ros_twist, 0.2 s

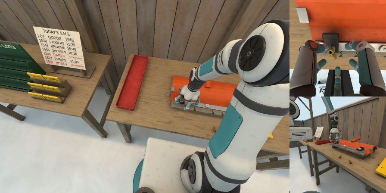R 468 27 110, 0 0 -100, -80 -61 0, 71, tips 0 -42 146, 42 -14 147, 26 36 146, -26 36 147, -42 -13 147. Base. Camera 10 200 833, 52 10 -85, 20 -98 0

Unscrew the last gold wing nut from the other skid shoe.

twist: {linear: {x: -0.039, y: 0.028, z: 0.000}, angular: {x: 0.00, y: 0.00, z: 0.00}}
gripper: {position: 0.073}
thumb: {thumb_x: 0.000, thumb_y: -0.006, thumb_z: 0.002}
index: {index_x: 0.000, index_y: 0.000, index_z: 0.000}
middle: {middle_x: 0.000, middle_y: 0.000, middle_z: 0.000}
ring: {ring_x: 0.000, ring_y: 0.000, ring_z: 0.000}
little: {little_x: 0.000, little_y: 0.000, little_z: 0.000}
cmd_vel: {linear: {x: 0.000, y: 0.000}, angular: {z: 0.00}}
